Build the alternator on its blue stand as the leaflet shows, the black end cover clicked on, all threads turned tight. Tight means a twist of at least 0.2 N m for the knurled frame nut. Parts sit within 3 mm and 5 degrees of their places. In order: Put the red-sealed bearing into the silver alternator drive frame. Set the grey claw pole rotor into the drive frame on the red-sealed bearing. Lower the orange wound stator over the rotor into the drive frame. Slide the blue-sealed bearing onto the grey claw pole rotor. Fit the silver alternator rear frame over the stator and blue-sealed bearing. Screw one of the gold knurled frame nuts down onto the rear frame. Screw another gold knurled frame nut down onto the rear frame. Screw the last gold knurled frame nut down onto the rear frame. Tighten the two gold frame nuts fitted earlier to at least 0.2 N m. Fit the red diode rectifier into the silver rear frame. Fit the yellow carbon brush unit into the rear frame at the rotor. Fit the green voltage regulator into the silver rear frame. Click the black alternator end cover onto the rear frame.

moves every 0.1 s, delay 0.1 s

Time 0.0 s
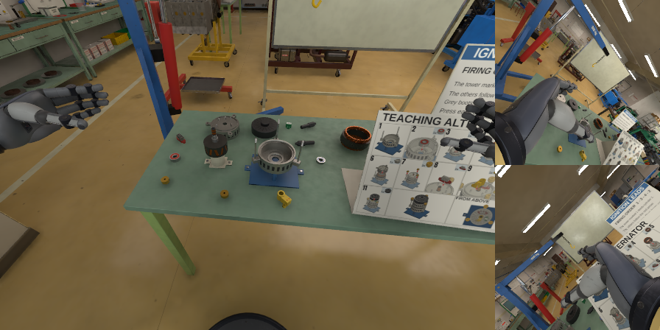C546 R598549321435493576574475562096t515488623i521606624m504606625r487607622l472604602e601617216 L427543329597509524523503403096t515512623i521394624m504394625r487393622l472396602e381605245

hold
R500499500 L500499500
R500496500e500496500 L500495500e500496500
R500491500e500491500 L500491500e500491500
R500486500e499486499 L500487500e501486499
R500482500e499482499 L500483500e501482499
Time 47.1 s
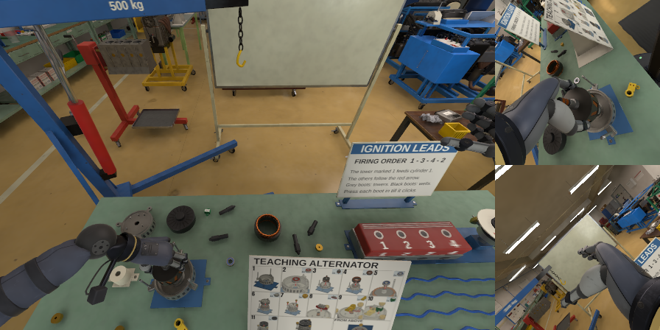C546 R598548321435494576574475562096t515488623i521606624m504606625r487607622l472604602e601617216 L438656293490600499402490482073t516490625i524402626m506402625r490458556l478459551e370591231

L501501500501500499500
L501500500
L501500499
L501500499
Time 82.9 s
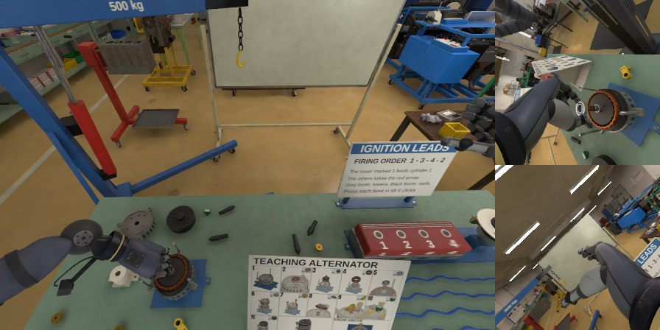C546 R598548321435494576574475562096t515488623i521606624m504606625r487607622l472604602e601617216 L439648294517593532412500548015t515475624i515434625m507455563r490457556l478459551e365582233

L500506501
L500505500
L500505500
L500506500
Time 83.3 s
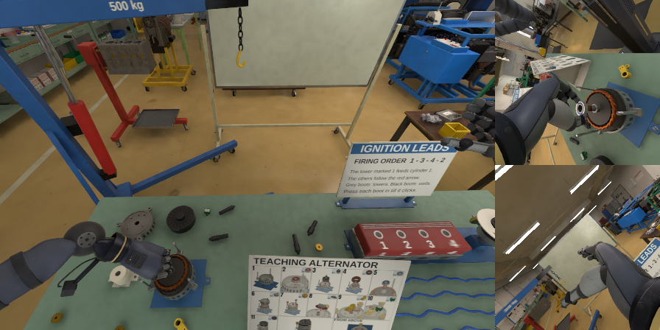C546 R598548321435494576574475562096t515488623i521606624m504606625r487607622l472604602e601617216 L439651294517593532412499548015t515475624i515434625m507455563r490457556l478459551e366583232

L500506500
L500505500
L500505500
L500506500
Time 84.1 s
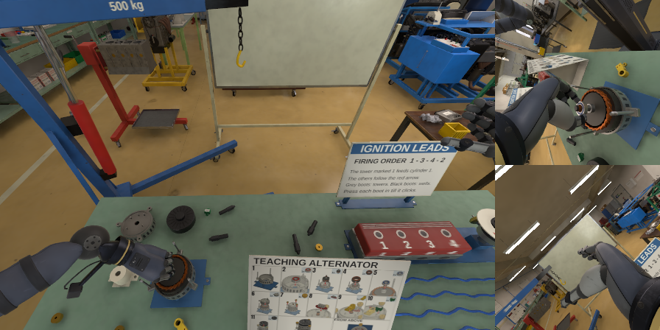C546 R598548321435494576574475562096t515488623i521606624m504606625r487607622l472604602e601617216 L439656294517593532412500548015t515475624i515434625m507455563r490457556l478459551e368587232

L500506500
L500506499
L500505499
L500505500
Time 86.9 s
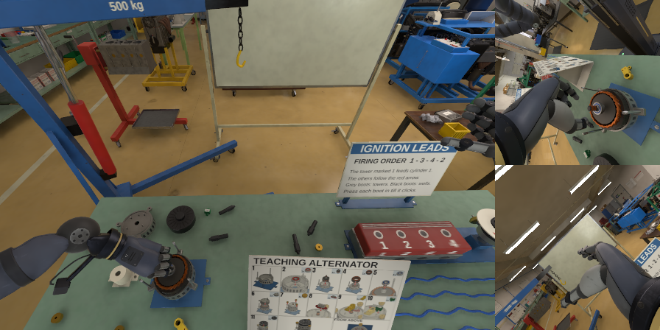C546 R598548321435493576574475562096t515488623i521606624m504606625r487607622l472604602e601617216 L439645294517593532412499548027t515483624i515424625m507457574r490460566l479461559e365580233

hold
Lt500501500i500498500
Lt500511501i500486499m499497509r500500503
Lt497530498i502468494m498482529r499495523l501503509
Lt500543488i505460488m497443539r496466545l498486537
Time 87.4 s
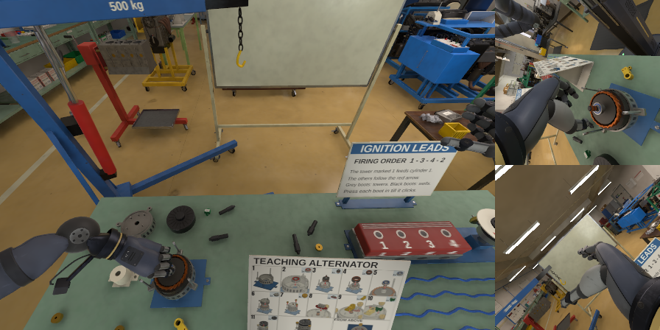C546 R598548321435494576574475562096t515488623i521606624m504606625r487607622l472604602e601617216 L439645294517593532412499548039t515489625i515415625m506455581r490460569l479461560e365580233

Lt500539483i506465486m498421523r495424538l493446543
Lt499524485i504477487m500438504r498418513l491418516
Lt501510491i502488492r501447493l492434490
Lt501504495m500488494r502483493l498469483
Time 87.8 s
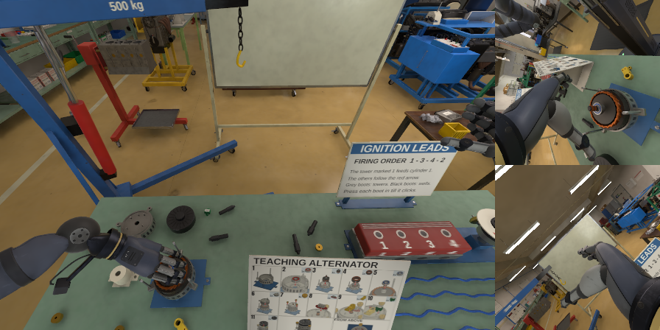C546 R598548321435494576574475562096t515488623i521606624m504606625r487607622l472604602e601617216 L439645294517593532412499548096t514534609i521373609m504378612r486381611l471395601e365580233

Lt501502498m500494497r501493496l500491491
L498500501500498500500
L495500505499494500500l499495494
L490500510499489501500r500499499
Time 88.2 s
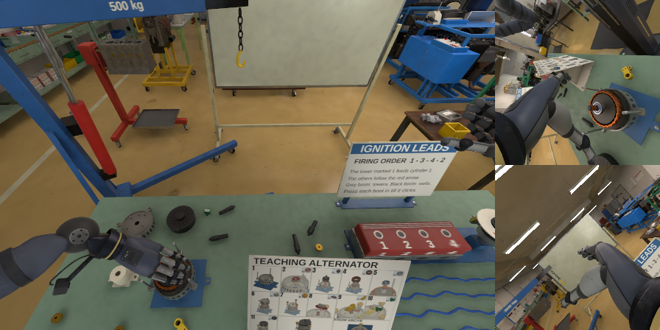C546 R598548321435494576574475562096t515488623i521606624m504606625r487607622l472604602e601617216 L438645294516593532411500546096t515536606i521370607m504370608r487370605l470378587e365580233

L486500514499485501500
L484500515499483501500
L484500515499481501500
L483499516500481502500
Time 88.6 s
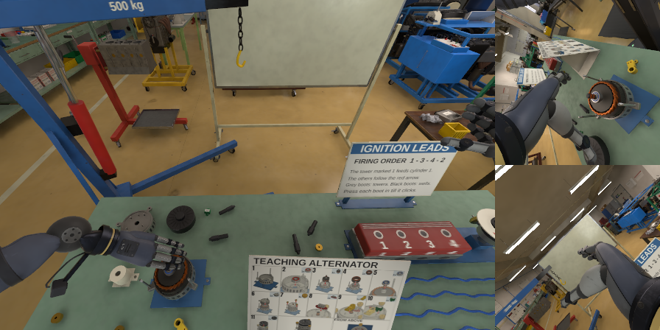C546 R598548321435494576574475562096t515488623i521606624m504606625r487607622l472604602e601617216 L432645300508594533403499525096t515536606i521370607m504370608r487369605l469375583e363576232

L483499517500481501500
L483500517500481500500
L482500517501481499500
L481500517501481498500
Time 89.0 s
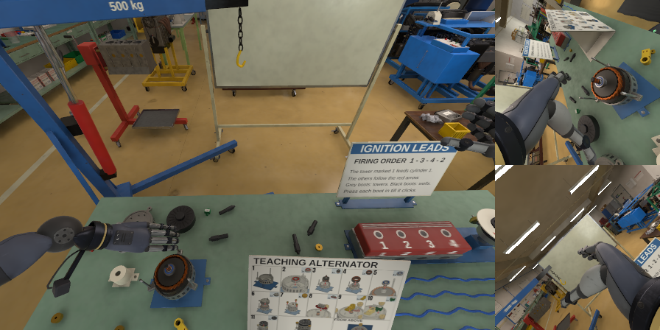C546 R598548321435494576574475562096t515488623i521606624m504606625r487607622l472604602e601617216 L425645307497594533400498497096t515536606i521370607m504370608r487369605l469375583e362572231

L482500517502481497500
L482500517502481496500
L482499517502482496500
L482500517502482496500
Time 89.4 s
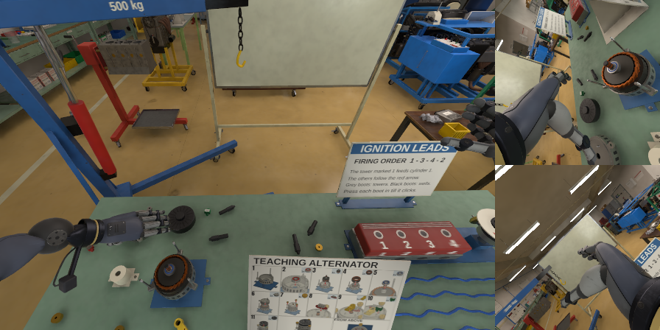C546 R598548321435494576574475562096t515488623i521606624m504606625r487607622l472604602e601617216 L417645315493594534405504469096t515536606i521370607m504370608r487369605l469375583e361568230

L482500517502482496500
L482500517502482496500
L481500517502481495500
L481500517501481495500
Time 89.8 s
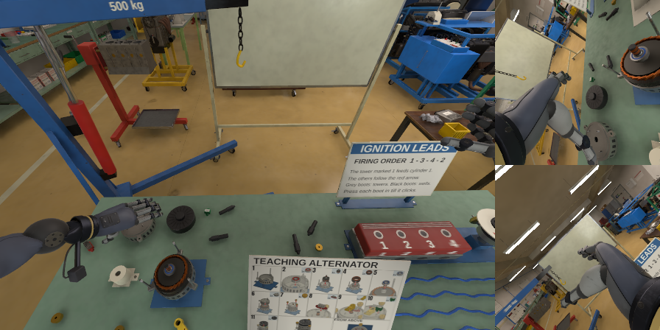C546 R598548321435494576574475562096t515488623i521606624m504606625r487607622l472604602e601617216 L409645322489594534417510445096t515536606i521370607m504370608r487369605l469375583e361568230

L481500517501482495500
L482502517500482494500
L482506517499482494500
L482512517498482494500
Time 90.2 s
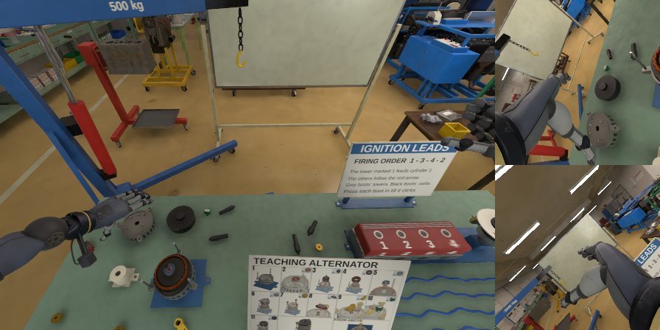C546 R598548321435494576574475562096t515488623i521606624m504606625r487607622l472604602e601617216 L401646329489594531436517425096t515536606i521370607m504370608r487369605l469375583e363573229

L482518517496482494500
L483524517494483494500
L484528517492484495500
L484531516491484495500
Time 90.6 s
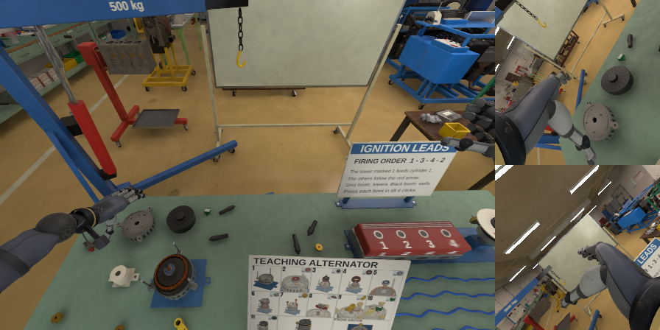C546 R598548321435494576574475562096t515488623i521606624m504606625r487607622l472604602e601617216 L394654336491597521459515410096t515536606i521370607m504370608r487369605l469375583e368588230

L484532516492484494500
L485532515492485494500
L486529513492486495500
L489526511493488496500
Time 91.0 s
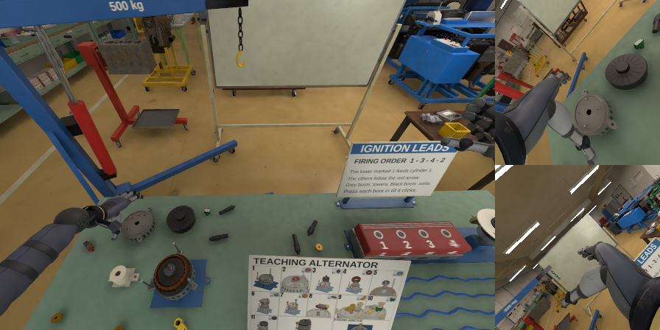C546 R598548321435494576574475562096t515488623i521606624m504606625r487607622l472604602e601617216 L387668342497600506481506402096t515536606i521370607m504370608r487369605l469375583e376600238

L492523508496492497500
L496518504498496499500
L498509501
L499503500
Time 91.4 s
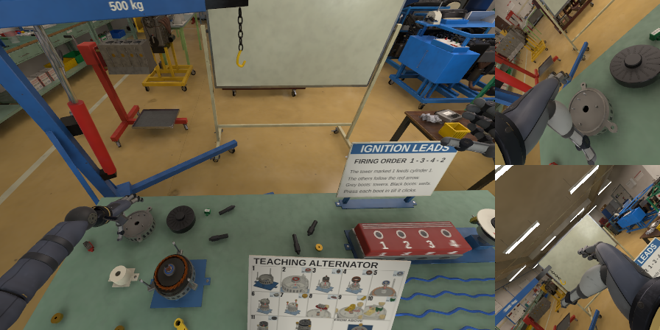C546 R598548321435494576574475562096t515488623i521606624m504606625r487607622l472604602e601617216 L385677345500600500492500400096t515536606i521370607m504370608r487369605l469375583e382606244

hold
hold
L500507500
L500514500
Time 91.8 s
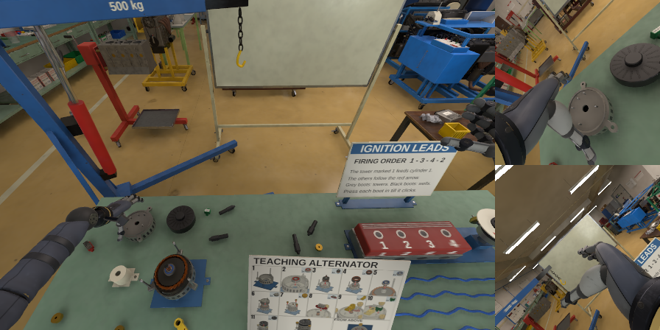C546 R598548321435494576574475562096t515488623i521606624m504606625r487607622l472604602e601617216 L384677345500600500491500400096t515536606i521370607m504370608r487369604l469375583e382606245

L500518500500500499500
L500517500
L500517500
L501516500
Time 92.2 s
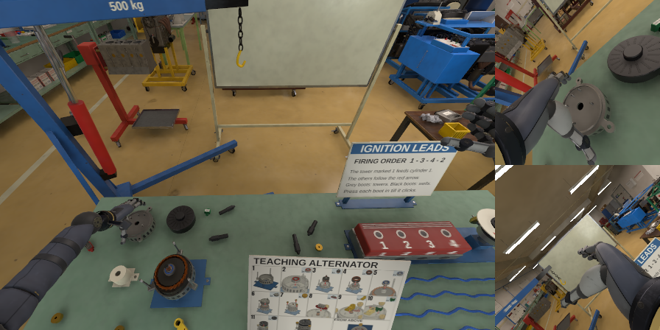C546 R598548321435494576574475562096t515488623i521606624m504606625r487607622l472604602e601617216 L384684345501600500492500400096t515536606i521370607m504370608r487369605l469375583e385608246

L500512500
L500508500
L500504500
hold
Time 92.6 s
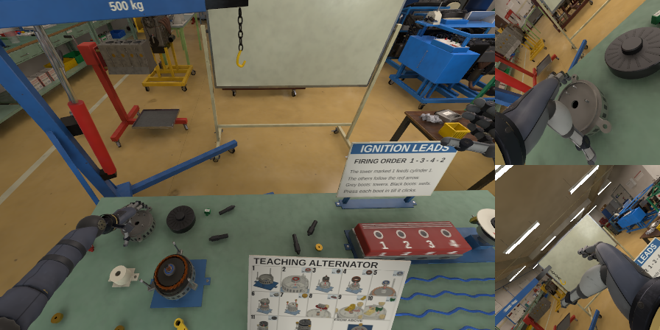C546 R598548321435494576574475562096t515488623i521606624m504606625r487607622l472604602e601617216 L384690345500600500491500400096t515536606i521370607m504370608r487369605l469375583e387610248

hold
Lt500496503i500505504m500504503r500504504l502504505
Lt500495505i500505505m500505505r500505504
Lr500505504l502504505
L500501499t500497503i501506505m500504504r500505504l501505505
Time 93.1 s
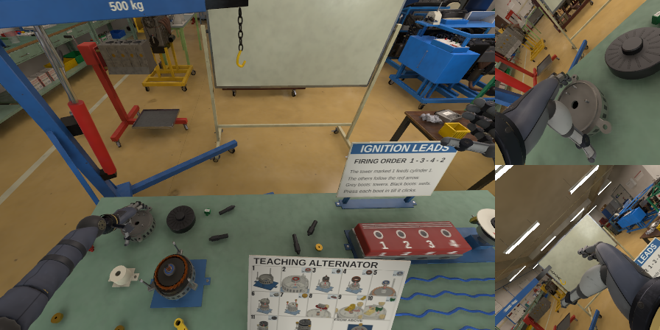C546 R598548321435494576574475562096t515488623i521606624m504606625r487607622l472604602e601617216 L384689345500600501492501400096t515533610i520372609m504374612r487373608l470378588e387610248

Lt500498502i501507505m500505504r500504504l501505505
Lt500497502i501507505m500505504r500505504l501504504
Lt500497502i501501501m500506504r500505504l500503503
Lt500497501m500500499r500506504l500504504
